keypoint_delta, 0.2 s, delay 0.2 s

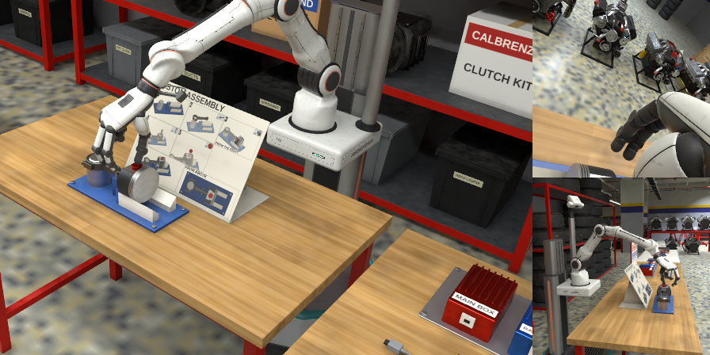R -303 858 1501, 1 100 0, -83 1 -56, 51, tips 22 30 176, 34 103 178, 9 103 178, -14 57 94, -30 55 85. Camera 1009, 5 50 86, 100 -9 0

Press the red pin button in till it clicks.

R518419516531501521466499477t500480500i500520500m500520500r500500500l500500500
